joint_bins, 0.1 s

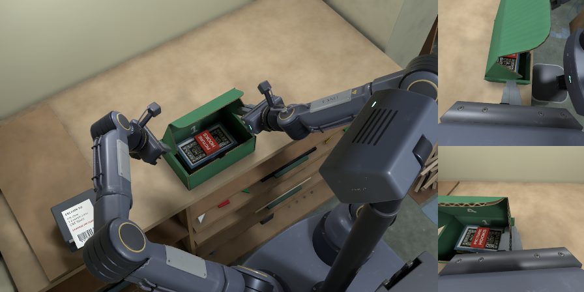R joints -28 11 -3 130 -110 30 108, 478 -115 147, 81 6 -58, 11 -99 5, 2. L joints 31 31 48 88 -11 68 -74, 488 135 155, 0 -54 -84, -100 -1 0, 0. Torso joints 426. Base. Camera -172 426 1239, 45 -32 -83, -58 -81 -1

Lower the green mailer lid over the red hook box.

126 129 129 127 132 132 130 0 126 129 128 127 128 128 130 9 128 128 128 128
